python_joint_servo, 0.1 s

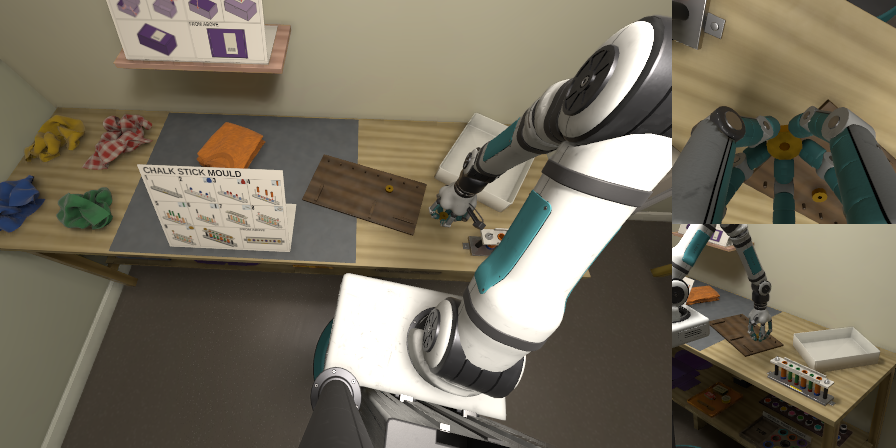R joints 8 28 126 1 25 -77, 467 -53 129, 0 1 -100, 37 93 1, 23, tips 0 -19 146, 19 -6 146, 13 16 146, -11 15 146, -19 -6 146. Torso joints 770. Base. Head 12 64. Camera 3 200 895, 43 9 -90, 21 -98 0
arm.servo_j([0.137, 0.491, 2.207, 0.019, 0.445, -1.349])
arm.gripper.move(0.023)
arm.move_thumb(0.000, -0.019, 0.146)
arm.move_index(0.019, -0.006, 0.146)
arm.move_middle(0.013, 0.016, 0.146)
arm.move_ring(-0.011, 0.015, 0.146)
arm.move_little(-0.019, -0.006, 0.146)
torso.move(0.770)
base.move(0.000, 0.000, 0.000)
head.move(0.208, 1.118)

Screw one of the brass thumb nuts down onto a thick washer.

arm.servo_j([0.266, 0.478, 2.205, -0.003, 0.457, -1.528])
arm.gripper.move(0.008)
arm.move_thumb(0.000, -0.009, 0.141)
arm.move_index(0.004, -0.002, 0.138)
arm.move_middle(0.003, 0.004, 0.139)
arm.move_ring(-0.003, 0.003, 0.138)
arm.move_little(-0.004, 0.000, 0.138)
head.move(0.207, 1.118)
